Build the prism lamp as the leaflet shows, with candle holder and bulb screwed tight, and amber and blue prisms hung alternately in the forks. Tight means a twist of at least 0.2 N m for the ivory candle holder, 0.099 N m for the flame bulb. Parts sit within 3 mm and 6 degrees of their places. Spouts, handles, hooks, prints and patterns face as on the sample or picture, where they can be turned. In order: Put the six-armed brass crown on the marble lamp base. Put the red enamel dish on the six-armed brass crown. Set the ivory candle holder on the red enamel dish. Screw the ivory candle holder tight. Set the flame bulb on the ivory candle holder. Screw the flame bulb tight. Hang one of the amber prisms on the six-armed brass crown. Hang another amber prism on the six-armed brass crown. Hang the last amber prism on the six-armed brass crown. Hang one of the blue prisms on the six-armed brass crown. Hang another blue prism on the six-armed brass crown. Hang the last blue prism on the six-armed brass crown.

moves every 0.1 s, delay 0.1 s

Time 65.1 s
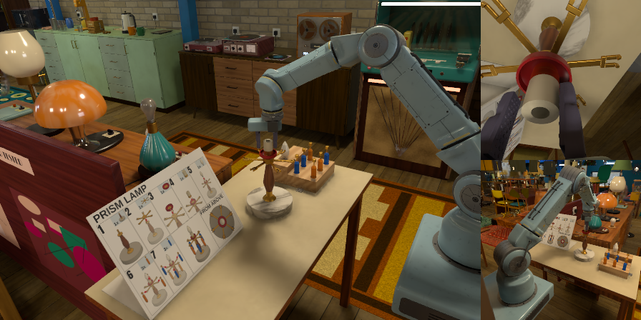C528 R524630516500600500600500495042e589548479

hold
R499500500500500500485
hold
R500500500
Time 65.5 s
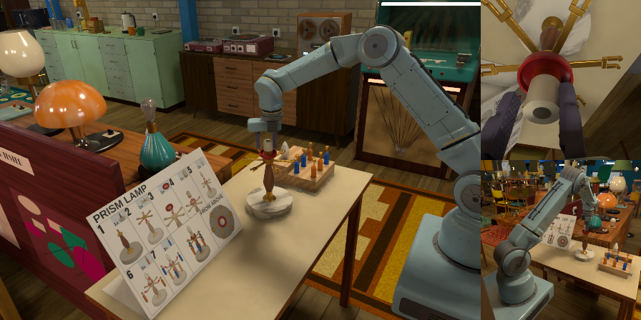C528 R523630516501600500600499495038e589549479

hold
R500500500500502500500
R500501499500513500500
R499503497501527500496
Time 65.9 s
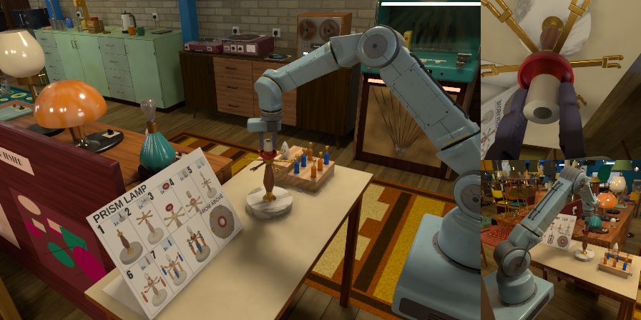C528 R523630516500600500600500491029e589549479

R498504496501539500500
R497504495500547500500
R496505495500551500500
R495506496500553499500
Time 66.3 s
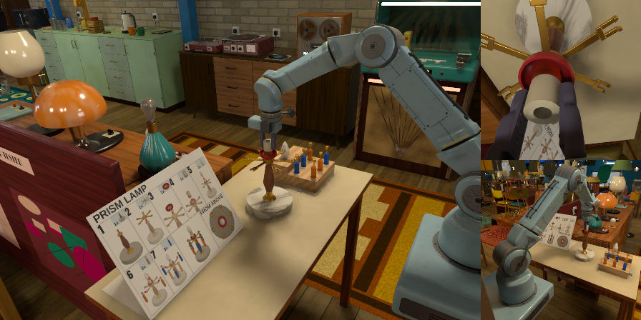C528 R522630514499600500576500435029e586547475

R494506497500552499500
R493506498500552499500
R493506499500552499500
R493506500500551499500
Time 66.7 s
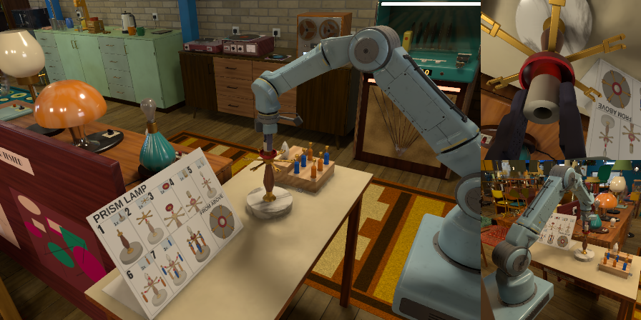C528 R520630513499600500508500400029e581547470

R493506502500552499500
R494506503500553499500
R494506504500552499500
R495506505500552499500
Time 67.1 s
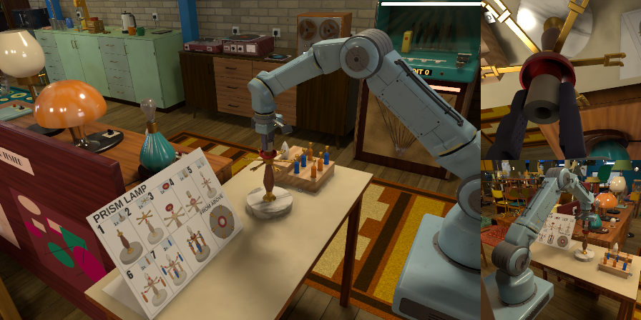C528 R517630513500600501435500424029e575548465

R496506505500553500500
R497506506500552500500
R499506506500551500500
R500506506500552500500
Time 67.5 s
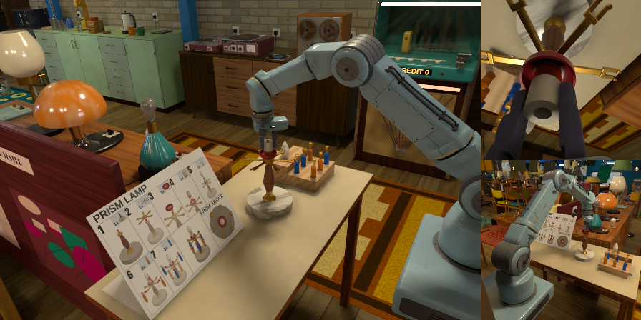C528 R516630516500600500400500492029e570551461

R501506506500553500500
R502506506500553500500
R503506505500553500500
R504506504500553500500
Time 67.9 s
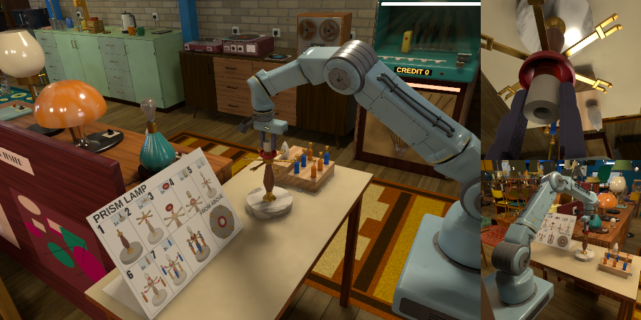C528 R517630518500600500424500565029e565554458

R505506503500552499500
R506506502500553499500
R506506501501552500500
R506506500501551500500e486511485
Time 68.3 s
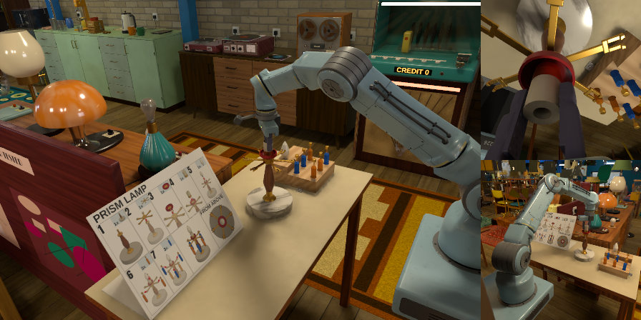C528 R519631520500600500493500600029e561557454

R505506499500544499500e487511486
R504506499500535499500
R503506499501528499500
R502506499501523499500
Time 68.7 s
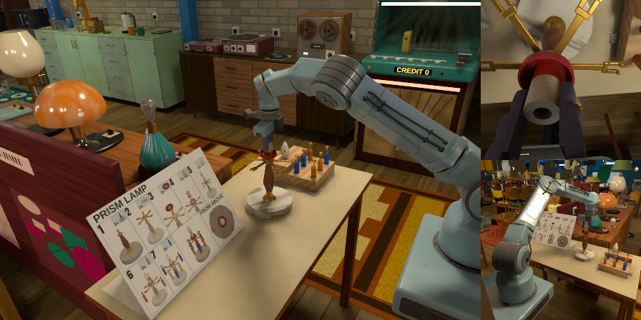C528 R521631519500600500551501586029e557560449

R501506499500516499500
R501506499500511499500
R500506500500507500500
hold
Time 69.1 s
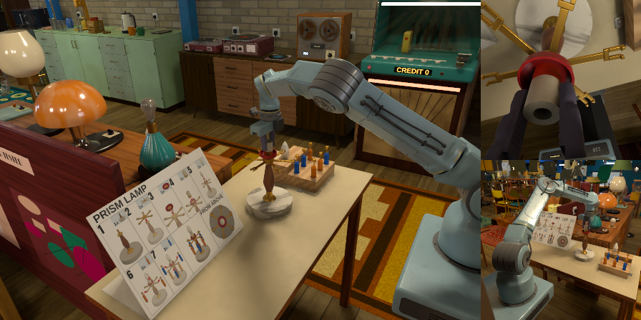C528 R522631519500600500568500573029e555561447

hold
R500506500500501499512
hold
hold
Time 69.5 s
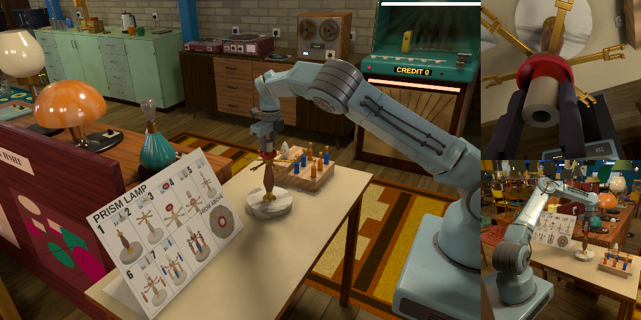C528 R522632519500600500569500572037e555561447

R500499500
hold
R501500501
R502500502500498500500
R500500503500487500500
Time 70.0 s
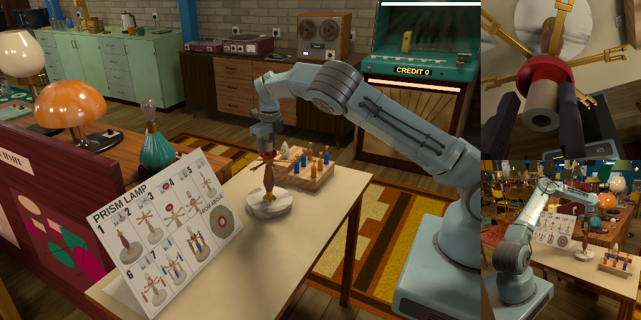C528 R522632519500600500569500572041e554562447

R497500504500474500500
R495499503500462500500
R493499503500454500500
R492498501499450500500
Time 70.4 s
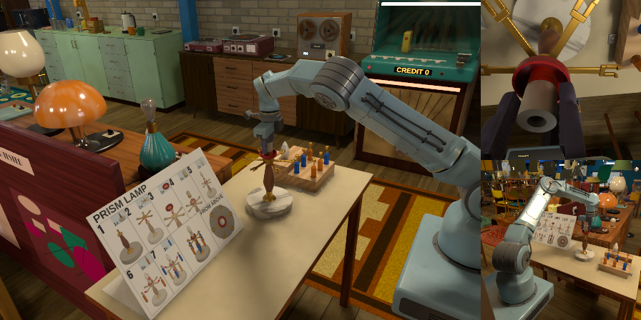C528 R521632520500600500539500592041e557560450

R492499500499450500500
R492498499499450501500
R492498497499451501500
R493499496500449500500
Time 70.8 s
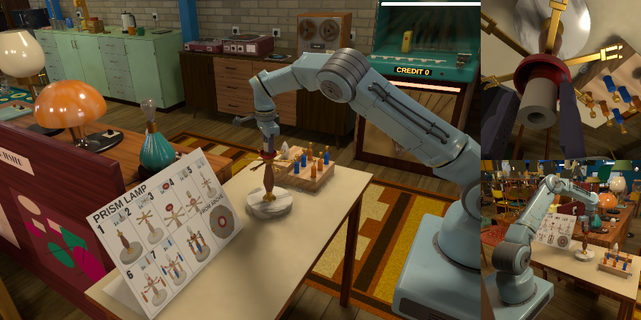C528 R518631520500600500465500594041e561557456

R494499495500451500500
R497499494500458500500
R499500495500468500500
R500500497500482500500
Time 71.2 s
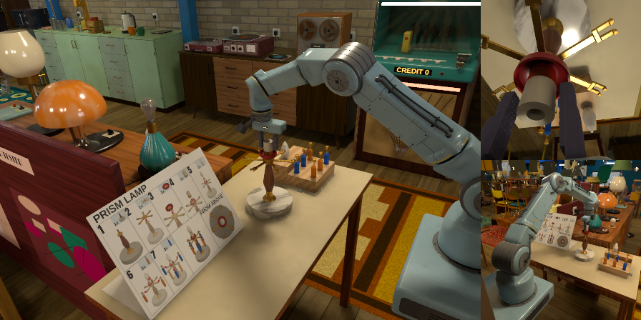C528 R515631519500600500412500548041e565555459

R501500499500494500500
R501500499
hold
hold
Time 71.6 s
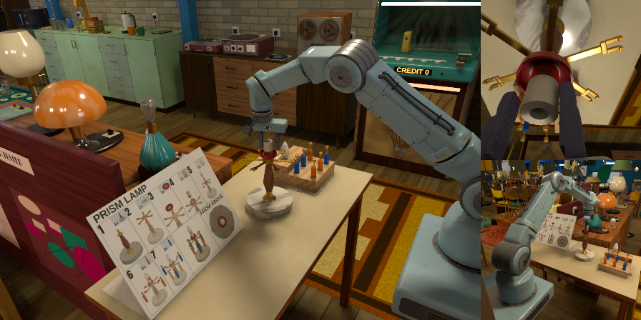C528 R515631518500600500405500532041e566554459

R500500500500500500485
hold
hold
hold
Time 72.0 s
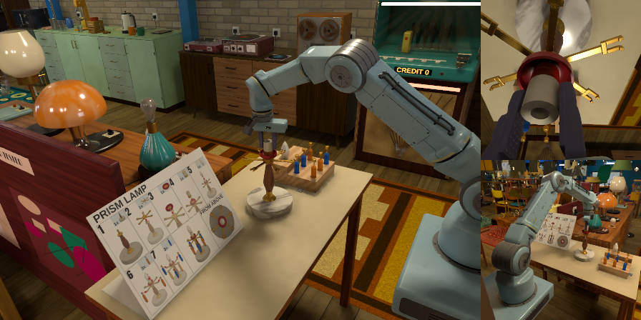C528 R516631517500600500405500533030e566554459

R499500501500502500500
R499501502500509500500
R500503502500517500496
R501503502500525500505
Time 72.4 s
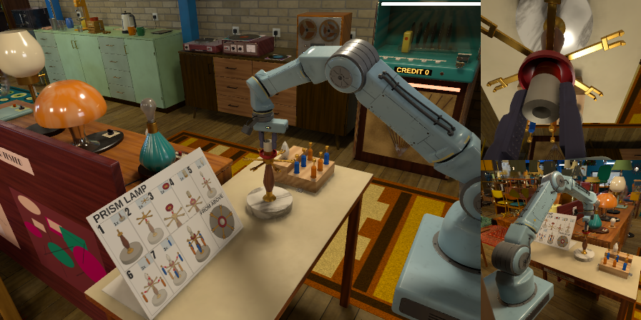C528 R516631518500600500407500538030e566554459

R501504502500531500500
R502504502500529499500
R502504502500524500500
R502504501500522500500
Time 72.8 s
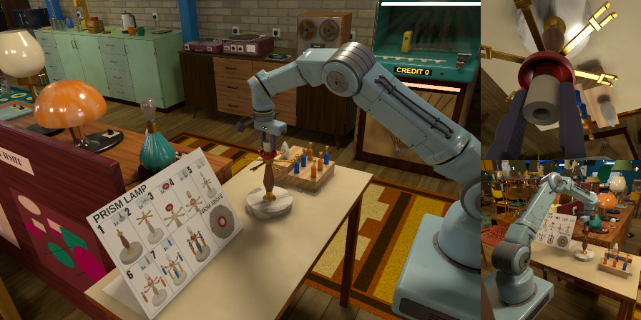C528 R517631519500600500431500572030e564555457

R502504501500522500500
R502504501500518499500
R502504501500512499500
R502503501500507499500
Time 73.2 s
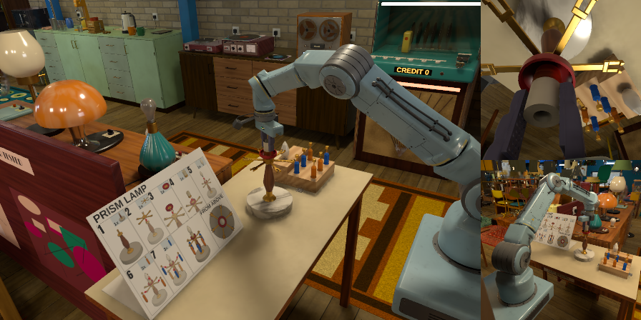C528 R517631519500600501452499588030e562556456

hold
R501503501500502500500
hold
hold
R502503501500510500500
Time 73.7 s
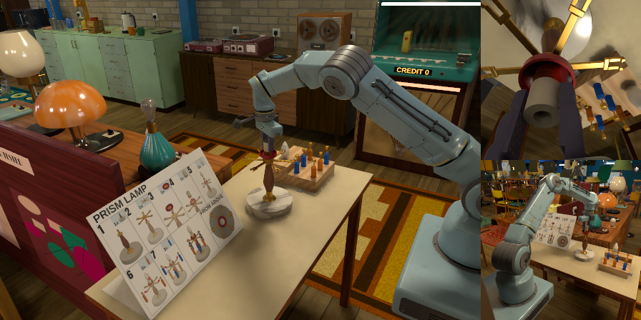C528 R517631519500600500456500590029e562556456

R504503502500519500500
R505503501500527499500
R505503501500531499500
R503503500500529499500
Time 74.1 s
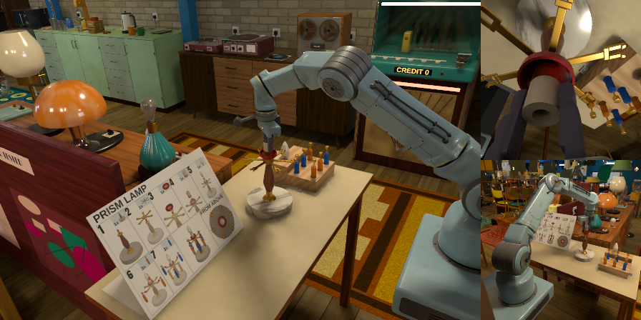C528 R519631520500600500478500597030e561557454

R503503500500525500500
R503503500500523500500
R503502500500521499500
R503502500500517499500
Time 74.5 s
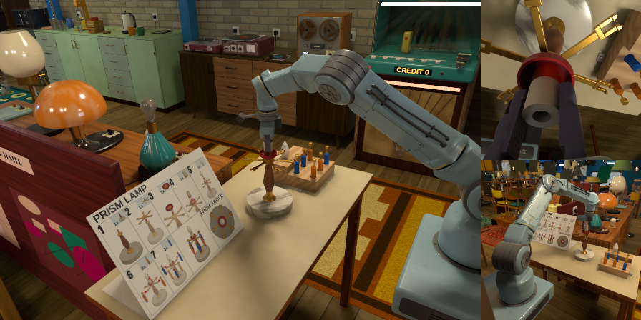C528 R520631520500600500515500599030e559558452

R502502500500513500500
hold
R500502500500504500500
hold
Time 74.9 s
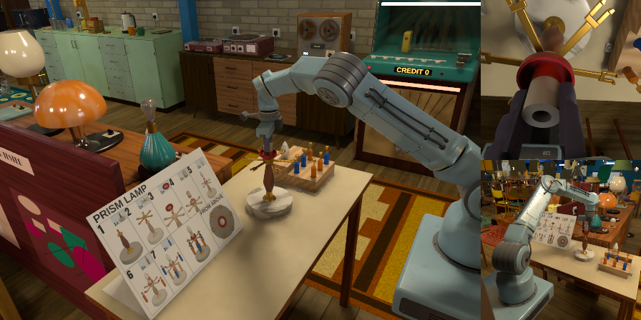C528 R521631519500600500531500595029e558559451

hold
R501502500500510500500
R502502500500519500500
R503502499500527499500
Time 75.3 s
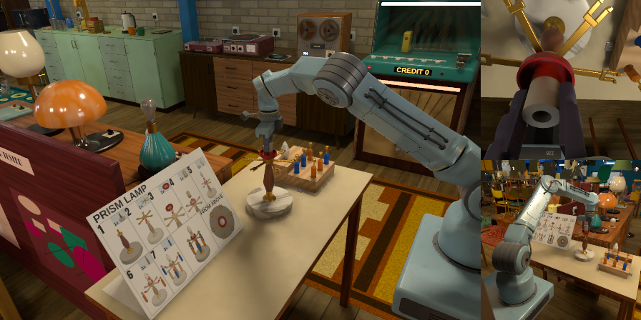C528 R521631519500600500534500594030e557559450

R503502498500532499500
R503502498501528500500
R502501498501524500500
R502501498500523500500
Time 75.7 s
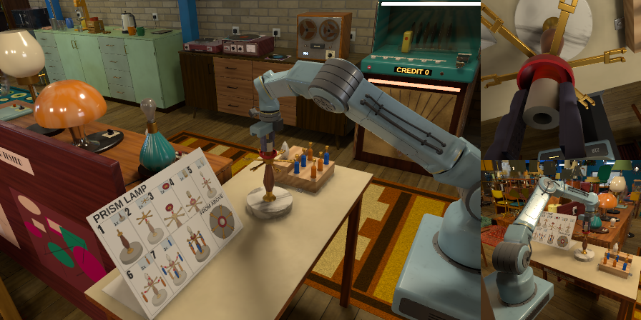C528 R522632519500600500570500572030e555561447

R501501498500522500500
R501501498501517499500
R501501498500512499500
R500501499500507500500
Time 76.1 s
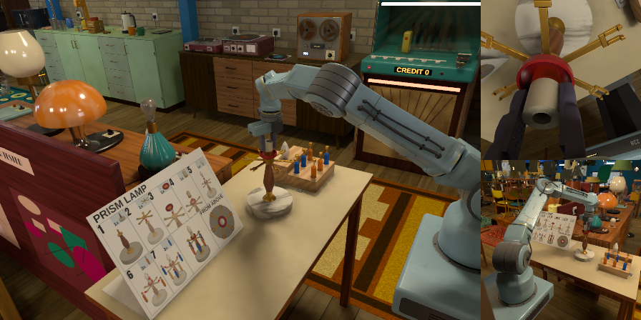C528 R522632518500600500587500549030e553563445

hold
hold
R500501501501501500512
hold
